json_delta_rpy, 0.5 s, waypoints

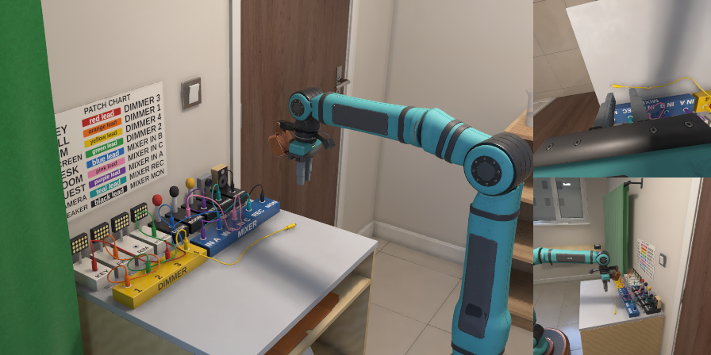R 619 133 197, 1 1 -100, -43 90 0, 26. Camera -710 1126 949, 76 -50 -41, -54 -84 2

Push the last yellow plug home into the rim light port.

{"arm": {"position": {"x": 30.1, "y": -1.1, "z": -52.7}, "rotation": {"roll": -6.3, "pitch": 12.8, "yaw": 30.9}}}
